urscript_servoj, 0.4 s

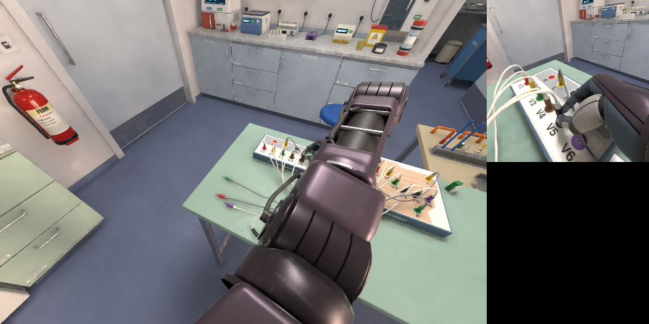R joints 9 100 -113 72 84 72 91, 161 -610 909, 58 45 -68, 63 -78 2, 0, tips 14 31 104, 14 49 105, 6 38 53, -8 36 47, -18 35 43. Torso joints 693. Base. Head -56 48. Camera 93 -70 1413, 37 -56 -74, -83 -55 0
servoj([0.1648, 1.7463, -1.9796, 1.2498, 1.4595, 1.2634, 1.5834])
rq_move(255)
set_thumb([0.014, 0.031, 0.104])
set_index([0.014, 0.049, 0.105])
set_middle([0.006, 0.038, 0.053])
set_ring([-0.008, 0.036, 0.047])
set_little([-0.018, 0.035, 0.043])
set_torso([0.693])
set_base([0.000, 0.000, 0.0000])
set_head([-0.9856, 0.8304])

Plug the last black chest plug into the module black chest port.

servoj([0.1655, 1.7303, -1.9818, 1.2350, 1.4654, 1.2622, 1.5840])
rq_move(253)
set_thumb([0.013, 0.043, 0.099])
set_index([0.016, 0.035, 0.099])
set_middle([0.005, 0.038, 0.053])
set_ring([-0.009, 0.036, 0.047])
set_little([-0.018, 0.036, 0.043])
